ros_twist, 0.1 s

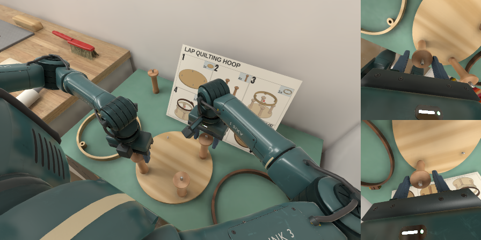R 437 -182 126, 0 0 -100, 4 100 0, 57. L 280 -25 127, 0 1 -100, 26 -97 0, 57. Base. Camera 121 -280 658, 52 31 -80, 50 -86 -1

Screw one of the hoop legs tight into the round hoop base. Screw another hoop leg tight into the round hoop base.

right_twist: {linear: {x: 0.000, y: 0.000, z: 0.000}, angular: {x: 0.00, y: 0.00, z: 0.00}}
right_gripper: {position: 0.045}
left_twist: {linear: {x: 0.000, y: 0.000, z: 0.000}, angular: {x: 0.00, y: 0.00, z: 0.00}}
left_gripper: {position: 0.045}
cmd_vel: {linear: {x: 0.000, y: 0.000}, angular: {z: 0.00}}
